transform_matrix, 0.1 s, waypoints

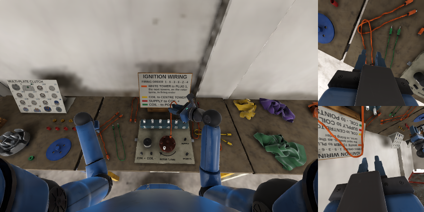R 508 -73 375, 59 64 -49, -74 68 0, 23. L 470 427 175, 19 19 -96, 29 -95 -12, 30. Base. Head 0 52. Camera 105 3 912, 62 0 -79, 0 -100 0
right matrix: -0.326 -0.736 0.593 0.508 -0.360 0.677 0.642 -0.073 -0.874 -0.005 -0.486 0.375; gripper: 0.023
left matrix: 0.936 0.294 0.193 0.470 0.259 -0.948 0.186 0.427 0.237 -0.124 -0.963 0.175; gripper: 0.030
base: 0.000 0.000 0.000
head: 0.001 0.908

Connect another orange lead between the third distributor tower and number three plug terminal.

right matrix: -0.326 -0.736 0.593 0.508 -0.359 0.676 0.643 -0.076 -0.875 -0.003 -0.485 0.375
left matrix: 0.939 0.287 0.191 0.470 0.252 -0.950 0.187 0.425 0.235 -0.127 -0.964 0.175
base: 0.001 0.038 0.000
head: 0.009 0.910
